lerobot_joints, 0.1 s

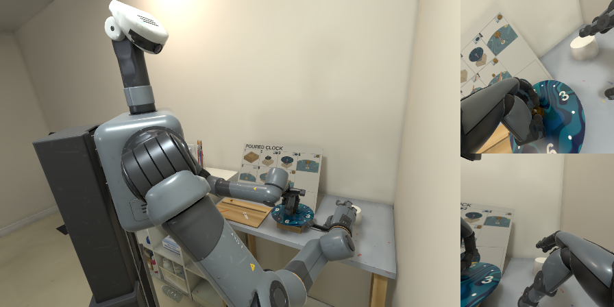R joints 20 24 -46 73 0 13 64, 626 0 77, 29 75 -59, 79 16 59, 96, tips 17 -13 122, 29 104 124, 6 107 125, -18 107 121. L joints 18 20 -48 100 -11 -98 92, 521 115 58, 0 -1 -100, -73 -68 0, 8, tips 18 -29 107, 25 -62 108, 6 -44 71, -13 -40 63. Torso joints 777. Base. Camera 105 -595 592, 24 92 -30, 95 -28 -11
{"right_j1.pos": 19.9, "right_j2.pos": 24.0, "right_j3.pos": -45.6, "right_j4.pos": 72.6, "right_j5.pos": 0.2, "right_j6.pos": 13.2, "right_j7.pos": 64.4, "right_grip.pos": 100, "right_thumb_x.pos": 16.8, "right_thumb_y.pos": -13.1, "right_thumb_z.pos": 121.7, "right_index_x.pos": 28.9, "right_index_y.pos": 104.3, "right_index_z.pos": 124.1, "right_middle_x.pos": 5.6, "right_middle_y.pos": 107.1, "right_middle_z.pos": 124.7, "right_ring_x.pos": -18.0, "right_ring_y.pos": 106.9, "right_ring_z.pos": 121.4, "left_j1.pos": 17.5, "left_j2.pos": 20.2, "left_j3.pos": -48.2, "left_j4.pos": 100.0, "left_j5.pos": -10.6, "left_j6.pos": -97.9, "left_j7.pos": 92.4, "left_grip.pos": 8, "left_thumb_x.pos": 17.8, "left_thumb_y.pos": -28.8, "left_thumb_z.pos": 107.1, "left_index_x.pos": 25.4, "left_index_y.pos": -62.4, "left_index_z.pos": 108.4, "left_middle_x.pos": 5.6, "left_middle_y.pos": -43.6, "left_middle_z.pos": 70.6, "left_ring_x.pos": -13.2, "left_ring_y.pos": -40.0, "left_ring_z.pos": 62.6, "t1.pos": 777.4, "forward.pos": 0.0, "left.pos": 0.0, "turn_left.pos": 0.0}

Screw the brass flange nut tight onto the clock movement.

{"right_j1.pos": 20.0, "right_j2.pos": 23.8, "right_j3.pos": -45.6, "right_j4.pos": 72.1, "right_j5.pos": 0.3, "right_j6.pos": 13.4, "right_j7.pos": 64.3, "right_grip.pos": 100, "right_thumb_x.pos": 17.0, "right_thumb_y.pos": -12.6, "right_thumb_z.pos": 121.6, "right_index_x.pos": 29.3, "right_index_y.pos": 106.0, "right_index_z.pos": 124.1, "right_middle_x.pos": 5.6, "right_middle_y.pos": 107.4, "right_middle_z.pos": 124.6, "right_ring_x.pos": -17.6, "right_ring_y.pos": 106.9, "right_ring_z.pos": 121.5, "left_j1.pos": 16.1, "left_j2.pos": 32.4, "left_j3.pos": -50.3, "left_j4.pos": 108.1, "left_j5.pos": -2.5, "left_j6.pos": -80.1, "left_j7.pos": 74.4, "left_grip.pos": 0, "left_thumb_x.pos": 17.8, "left_thumb_y.pos": -33.8, "left_thumb_z.pos": 105.1, "left_index_x.pos": 25.4, "left_index_y.pos": -57.4, "left_index_z.pos": 106.3, "left_middle_x.pos": 5.6, "left_middle_y.pos": -43.6, "left_middle_z.pos": 67.6, "left_ring_x.pos": -13.2, "left_ring_y.pos": -40.0, "left_ring_z.pos": 59.6, "t1.pos": 778.5, "forward.pos": 0.1, "left.pos": 0.0, "turn_left.pos": 0.0}
